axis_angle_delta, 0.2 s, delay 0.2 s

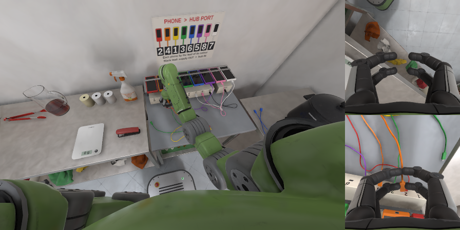R 567 -89 114, 0 0 -100, -27 96 0, 0, tips 18 -7 130, 18 6 130, -18 12 130, -18 -12 130. L 176 555 103, 0 0 -100, -71 71 0, 21, tips 18 18 131, 18 -18 130, -18 -19 130, -18 19 131. Base. Camera 100 -12 735, 52 -11 -85, -20 -98 0

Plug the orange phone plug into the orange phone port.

right position: 4.8 1.1 1.1; rotation: 0.01 -0.03 -1.00 15.4; thumb: 0.1 2.3 -2.1; index: 0.0 -3.3 -3.3; middle: 0.0 -3.3 -3.0; ring: 0.0 3.3 -3.0
left position: 0.0 0.0 0.0; gripper: 2.0; thumb: 0.0 -0.1 -0.1; index: 0.0 0.0 0.0; middle: 0.0 0.0 0.0; ring: 0.0 0.0 0.0
base: 0.0 0.0 0.0
